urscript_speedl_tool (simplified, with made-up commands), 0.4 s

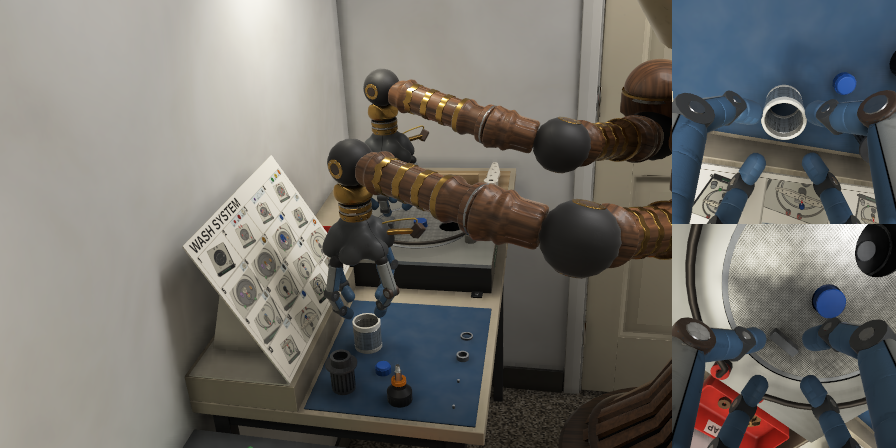R 63 691 1558, 0 100 0, -26 0 -97, 55, tips 0 -37 179, 37 0 179, 0 38 179, -37 0 179. L -15 712 1159, 0 100 0, 65 0 -76, 63, tips 0 41 179, 41 0 179, 0 -41 179, -41 0 179. Camera 1679, -4 43 90, 100 10 0

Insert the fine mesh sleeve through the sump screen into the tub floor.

right: speedl(in_tool([0.000, 0.000, 0.000, 0.00, 0.00, 0.00]), a=5)
right: rq_move(183)
right: set_thumb([0.000, 0.000, 0.000])
right: set_index([0.000, 0.000, 0.000])
right: set_middle([0.000, 0.000, 0.000])
right: set_ring([0.000, 0.000, 0.000])
left: speedl(in_tool([0.001, 0.000, 0.027, 0.00, 0.00, 0.00]), a=5)
left: rq_move(173)
left: set_thumb([0.000, 0.000, 0.000])
left: set_index([0.000, 0.000, 0.000])
left: set_middle([0.000, 0.000, 0.000])
left: set_ring([0.000, 0.000, 0.000])
